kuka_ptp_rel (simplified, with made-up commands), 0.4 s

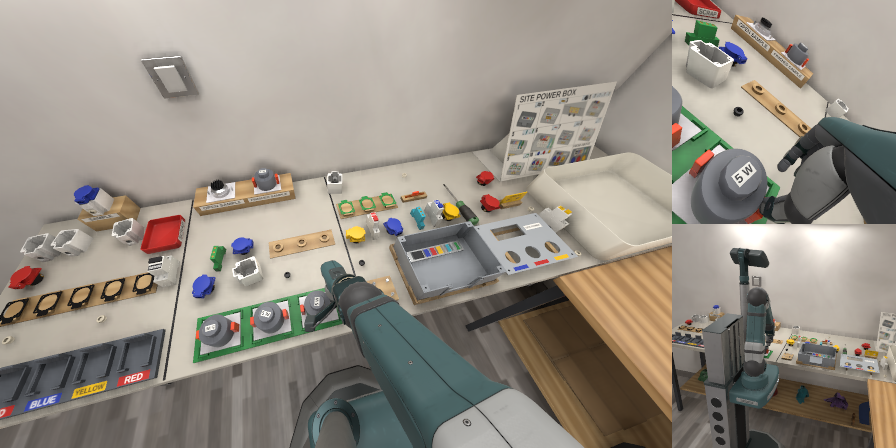R joints -97 6 134 5 8, -11 436 58, -8 -2 -100, -1 100 -2, 22, tips 13 19 124, 15 69 125, 6 43 74. Torso joints 492. Base. Head 76 55. Camera -42 240 634, 14 56 -82, 97 -24 0

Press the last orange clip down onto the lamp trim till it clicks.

PTP_REL {A1 -0.22, A2 -0.89, A3 1.48, A4 -0.57, A5 0.17}
GRIP(12.0)
SET_thumb({thumb_x 1.7, thumb_y 5.0, thumb_z -0.5})
